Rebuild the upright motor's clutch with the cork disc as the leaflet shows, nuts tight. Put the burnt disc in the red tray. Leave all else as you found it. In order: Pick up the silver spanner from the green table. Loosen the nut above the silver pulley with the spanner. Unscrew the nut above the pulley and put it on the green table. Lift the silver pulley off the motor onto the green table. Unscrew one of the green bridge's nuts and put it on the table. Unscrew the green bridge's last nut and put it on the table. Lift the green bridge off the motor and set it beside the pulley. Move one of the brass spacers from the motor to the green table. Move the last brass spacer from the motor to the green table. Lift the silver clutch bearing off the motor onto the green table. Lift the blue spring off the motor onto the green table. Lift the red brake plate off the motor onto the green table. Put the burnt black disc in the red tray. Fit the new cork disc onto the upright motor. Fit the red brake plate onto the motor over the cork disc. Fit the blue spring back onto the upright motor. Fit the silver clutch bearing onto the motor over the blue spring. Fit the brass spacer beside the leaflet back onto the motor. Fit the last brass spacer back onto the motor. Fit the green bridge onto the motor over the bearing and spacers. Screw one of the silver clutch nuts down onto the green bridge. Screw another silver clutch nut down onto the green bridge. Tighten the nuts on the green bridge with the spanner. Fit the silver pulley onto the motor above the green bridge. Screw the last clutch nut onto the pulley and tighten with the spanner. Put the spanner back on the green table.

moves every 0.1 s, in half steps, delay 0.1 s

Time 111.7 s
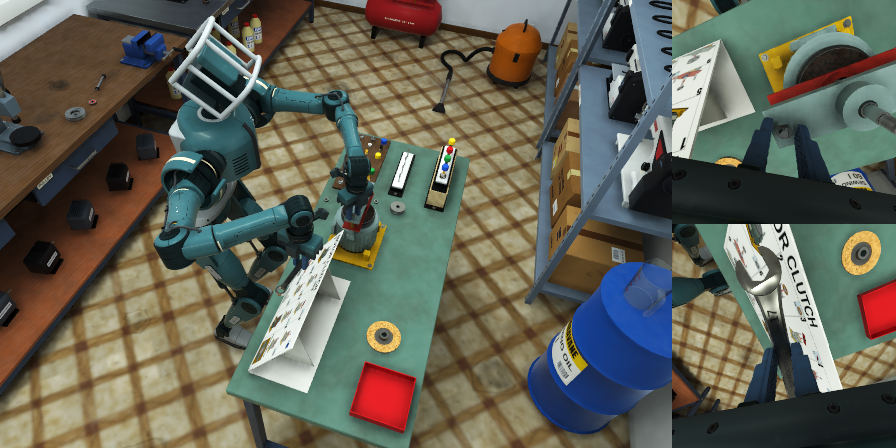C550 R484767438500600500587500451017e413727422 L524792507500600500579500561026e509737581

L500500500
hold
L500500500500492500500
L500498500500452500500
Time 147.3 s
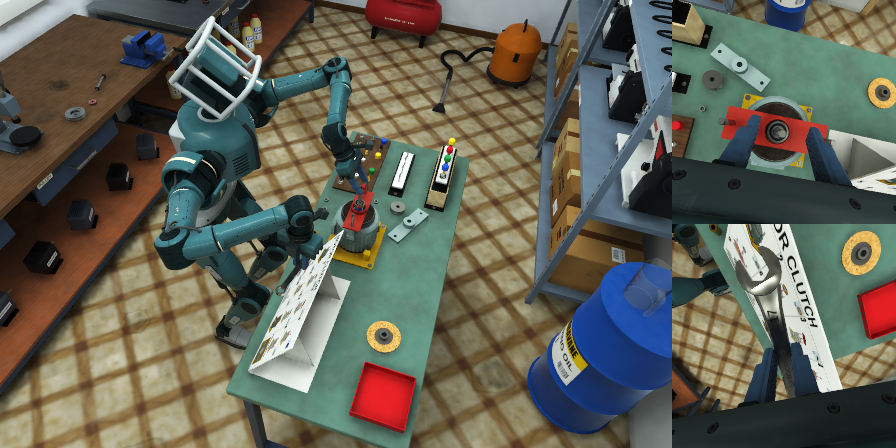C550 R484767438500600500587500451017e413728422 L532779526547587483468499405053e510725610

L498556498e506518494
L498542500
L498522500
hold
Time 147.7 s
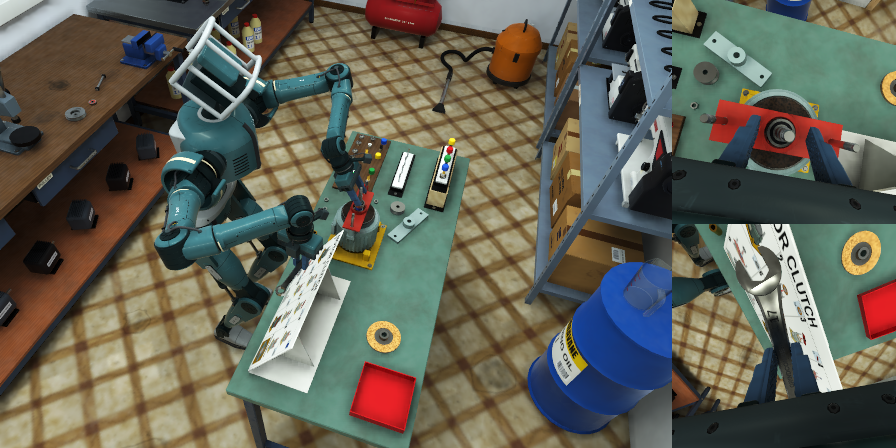C550 R484767438500600500587500451017e413728422 L532791526547587484468500405053e511730609

L500500500
hold
L500502500
L500518500
L500532500
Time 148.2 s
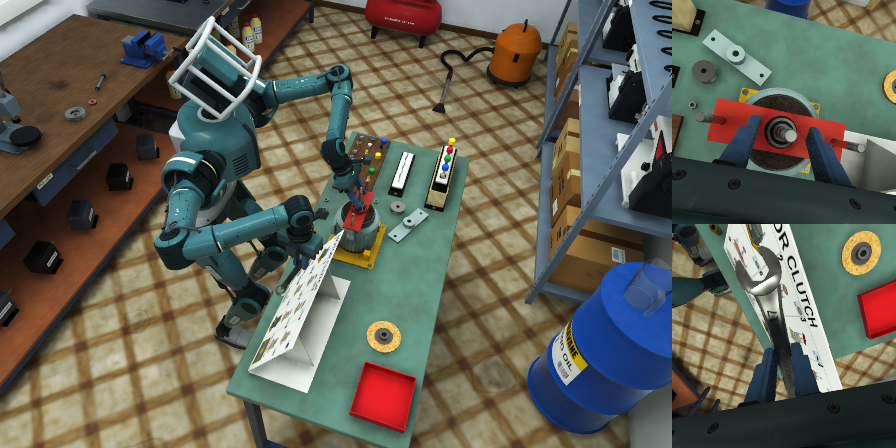C550 R484767438500600500587500451017e413728422 L532793526547587484468500405053e511731609

L500524500
L500510500
hold
L500500500500500500460
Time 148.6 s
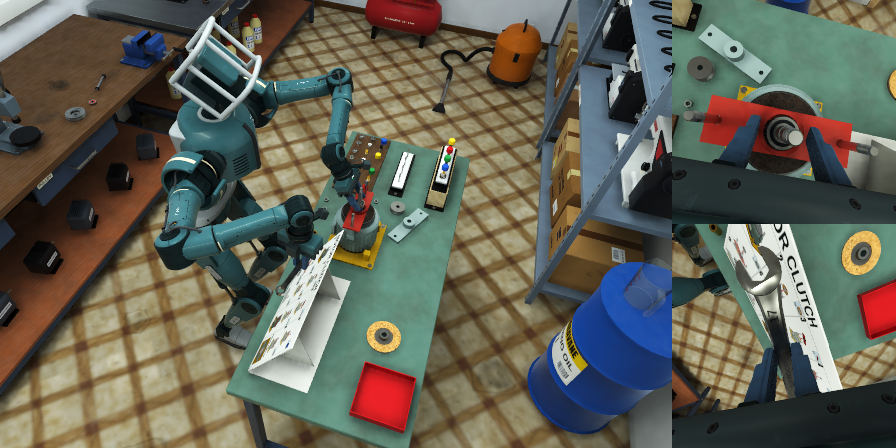C550 R484767438500600500587500451017e413728422 L532797526547587484468500405053e512733608

L500500500500500500460
L500500500500500500460
L500500500500500500460
hold
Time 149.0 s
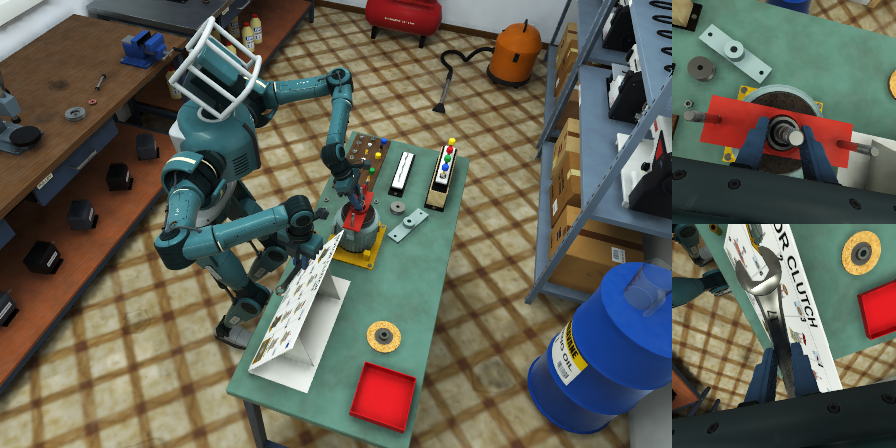C550 R484767438500600500587500451017e413728422 L532797526547587484468500405034e512733608

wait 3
L500486500
L500472500
L500458500
L500452500
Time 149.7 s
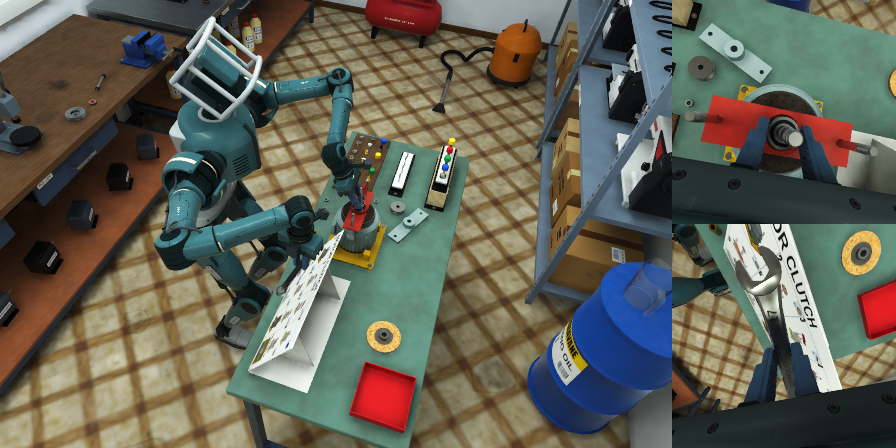C550 R485767438500600500587500451017e413728422 L532796526546587484467500405034e512733608

L498448500498500496500
L498450498
L496450498
L498446500
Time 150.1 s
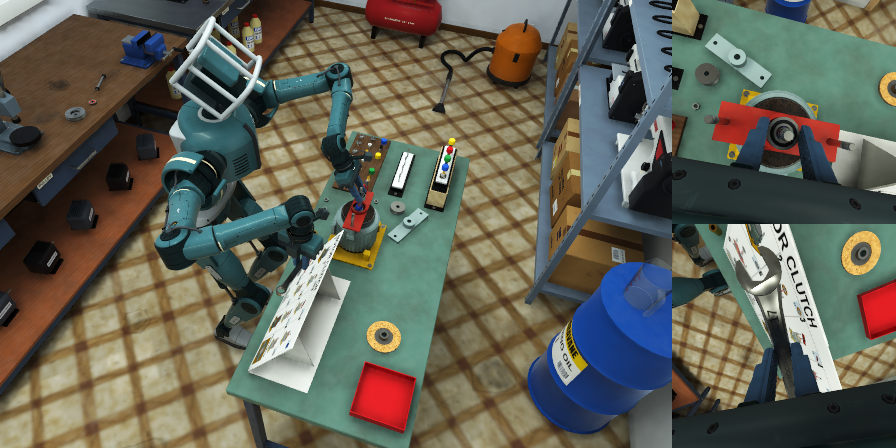C550 R485767438500600500587500451017e413728422 L532787526547587484467500405034e511729609

L498434502
L492430502500504502500e488468509
L459444510500532502500e488478537
L421470520500560502500e490498567
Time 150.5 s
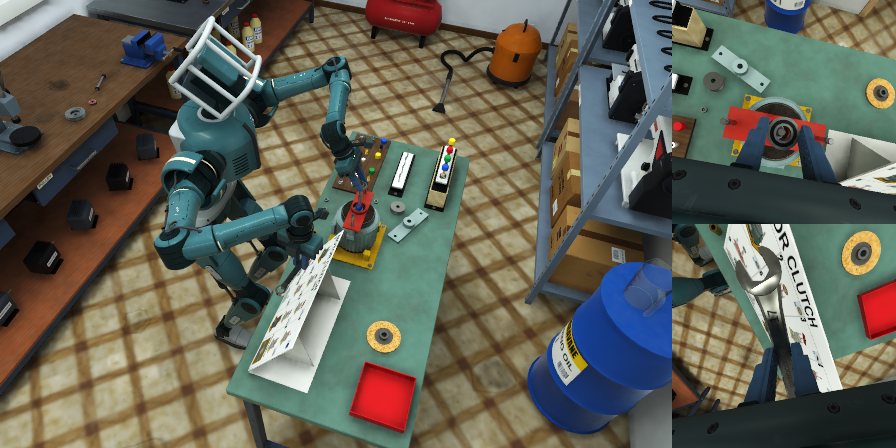C550 R484767438500600500587500451017e413728422 L531773526547586483466500406034e509723611

L406518531500566500500e492520575
L406558535500558502500e496536566
L418588535500544502500e501550554
L430600534500536502500e502556544
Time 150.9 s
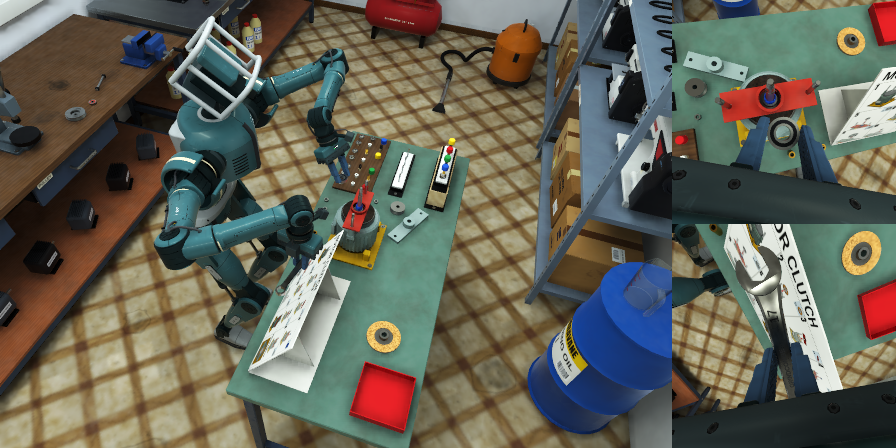C550 R484767438500600500587500451017e413728422 L513775532536586465430500429034e507726625

L442610531500530502500e502558528
L453612527500524502500e503560524
Re500500502 L465616520500522500500e507570510
L477620513500518500500e504570504
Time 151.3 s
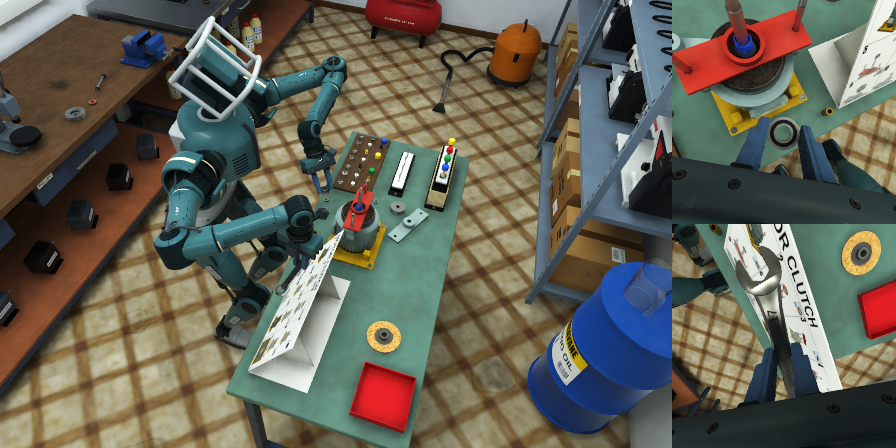C550 R484767438500600500587500451017e413728422 L500798538527586457416500446034e508738633

Re500500500 L484624509500516500500e504578498
L490622505500514500500e502572498
L496616500500514500500e500568494
L500608500500512500500e495564490
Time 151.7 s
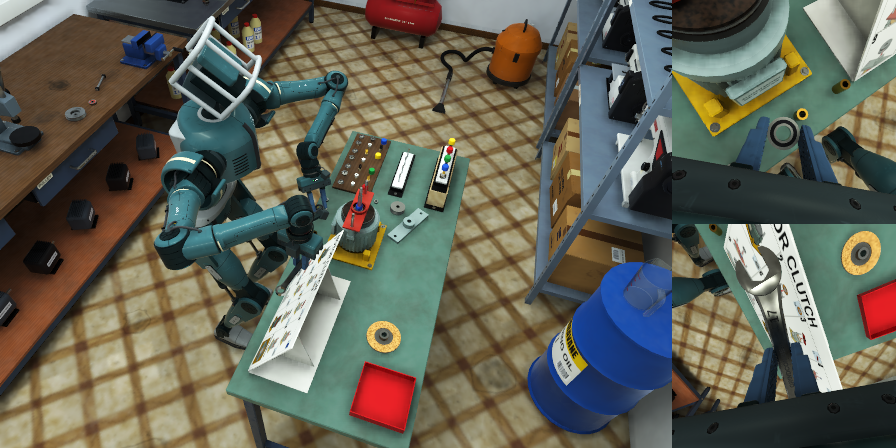C550 R484767438500600500587500451017e413728422 L497824540522586455410500457034e508754633

L500582500500508500500e495548490
L500560500e497532490
L502540498500502500500
L500528500
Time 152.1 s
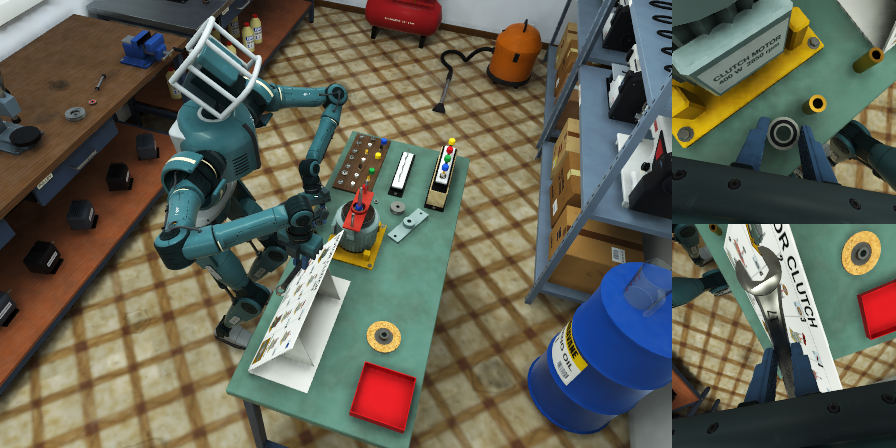C550 R484767438500600500587500451017e413728422 L497843540518586453407500463034e508765631

L500516500
hold
hold
hold
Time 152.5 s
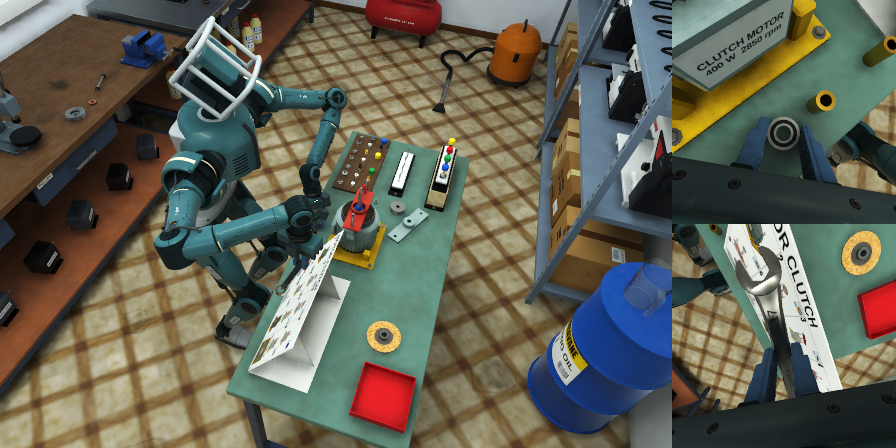C550 R484767438500600500587500451017e413728422 L497847540518587453407500464034e508767630

L500492502
hold
hold
L500500500
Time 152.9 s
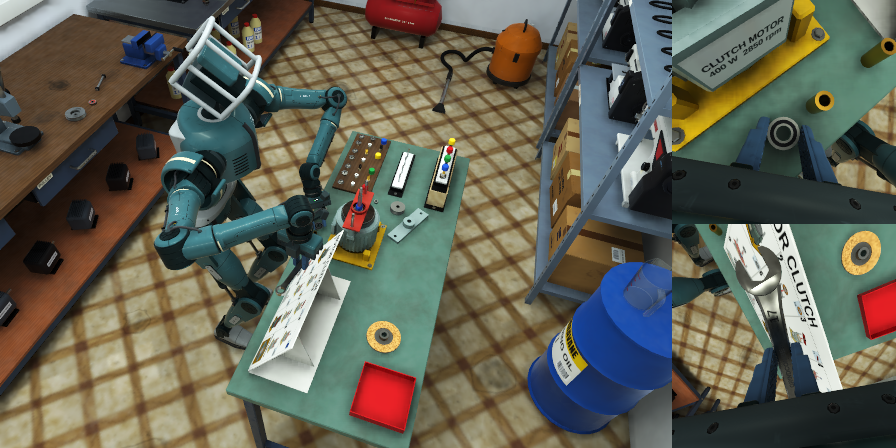C550 R484767438500600500587500451017e413728422 L497846540518587453407500464034e508766630

L500508498500500500511
hold
hold
hold
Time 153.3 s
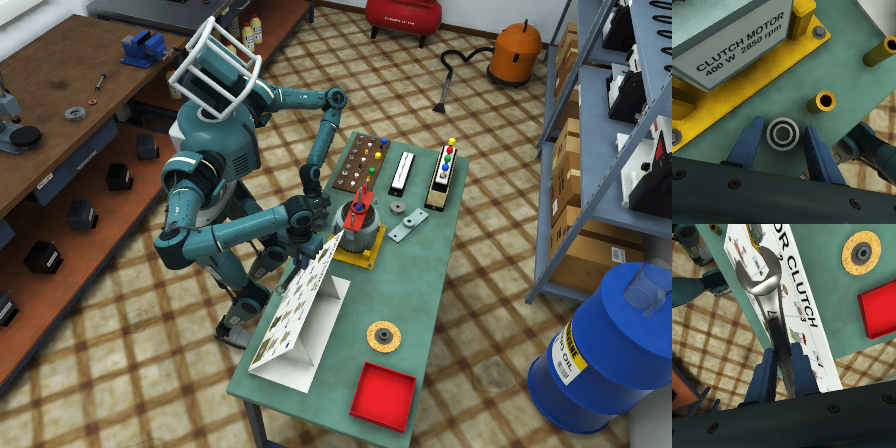C550 R484767438500600500587500451017e413728422 L497847540518587453407500464045e507767630

hold
L500488500
L500472500
L498440498
L494406496500498500500e508440508
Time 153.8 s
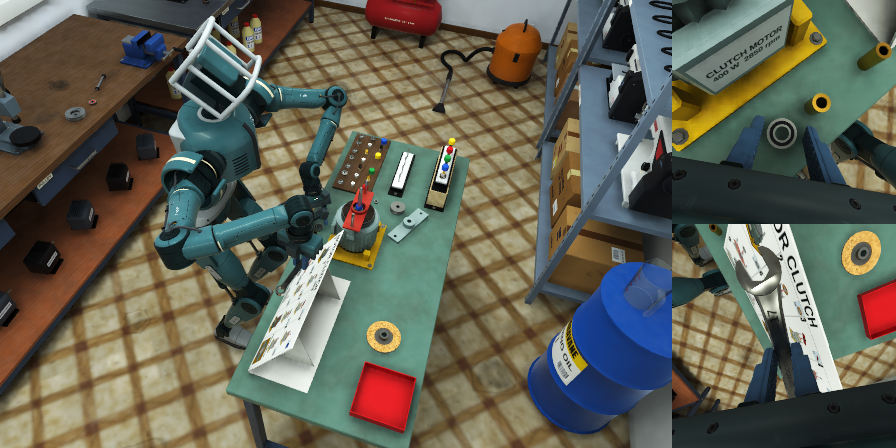C550 R484767438500600500587500451017e413728422 L497840540518587453407500464045e508764631

L492382496500496500500e508422508
L494378496500494500496e504422504
L502376492500490500500e500422500
L511374489500484500500e498420498
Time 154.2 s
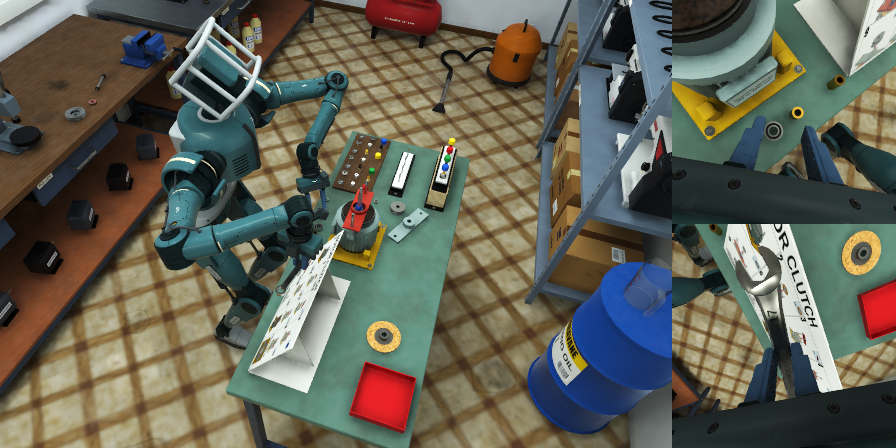C550 R484767438500600500587500451017e413728422 L496817539520586454408500460041e509751632

L527382484500478500500e495426490
L543386480500470500500e495430482
L561394477500462500500e495434474
L573402474500456500500
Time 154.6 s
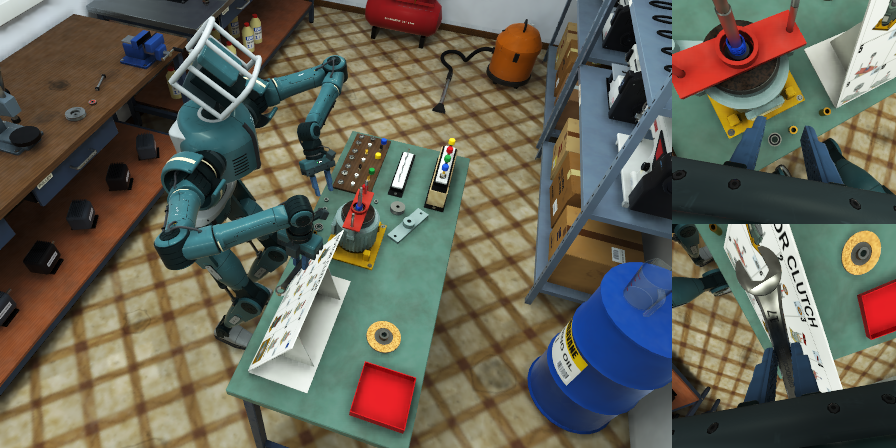C550 R484767438500600500587500451017e413728422 L502792536528586458417500444041e508735630

L585410471500450500500
L593418471500444500500
L595444471502440500500
L593478473502438498500
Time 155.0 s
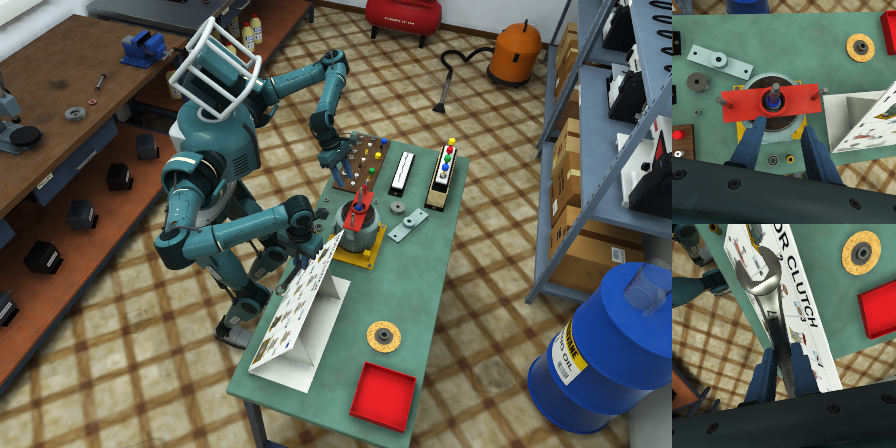C550 R484767438500600500587500451017e413728422 L520774530541587472444499417041e508724621

L567520480500454498500
L530554492500478498500e508514471
L506572502
L498572502
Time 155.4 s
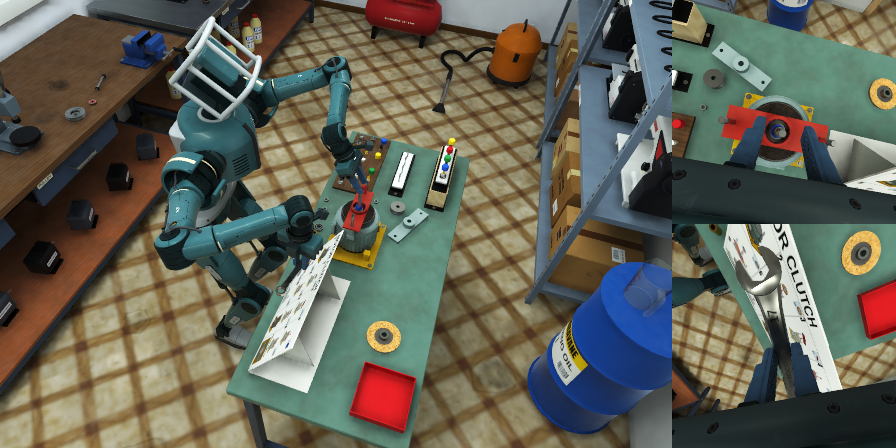C550 R484767438500600500587500451017e413728422 L532779526547587485469500405041e509724610

L498562500
L498548500
L500528500
hold
